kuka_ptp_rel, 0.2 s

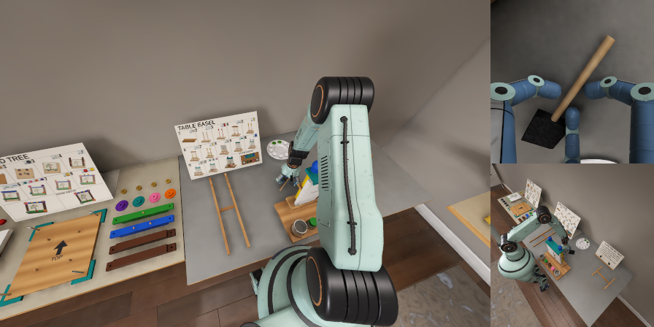R joints 21 50 108 5 18 -61, 425 -170 784, -1 1 -100, 82 57 0, 30, tips 0 -23 133, 20 12 133, -20 12 133. Torso joints 318. Base. Head -17 53. Camera 40 188 1562, 58 -18 -79, -30 -96 0

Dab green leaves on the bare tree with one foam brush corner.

PTP_REL {A1 -0.01, A2 0.65, A3 -0.24, A4 0.12, A5 -0.40, A6 -0.11}
GRIP(30.2)
